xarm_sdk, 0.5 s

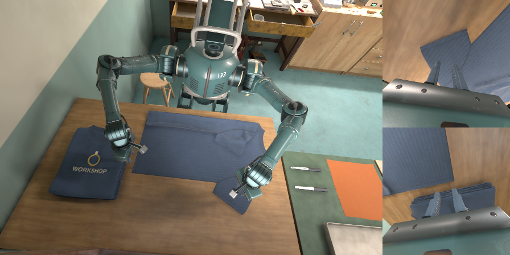R 547 -269 930, 0 0 -100, 100 8 0, 28. L 585 217 901, -1 0 -100, -87 -50 1, 29. Base. Camera 813 -7 1663, -54 -3 -84, -17 98 7
right.set_servo_cartesian([546.5, -269.0, 929.8, 179.8, -0.1, 94.8])
right.set_gripper_position(216)
left.set_servo_cartesian([585.5, 217.4, 900.8, 179.5, 0.0, -60.3])
left.set_gripper_position(223)
base.move(0.0, 0.0, 0.0)

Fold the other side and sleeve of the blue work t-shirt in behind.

right.set_servo_cartesian([555.8, -262.4, 885.1, 179.7, -0.1, 94.9])
left.set_servo_cartesian([622.1, 236.3, 871.8, 179.7, -0.1, -68.8])
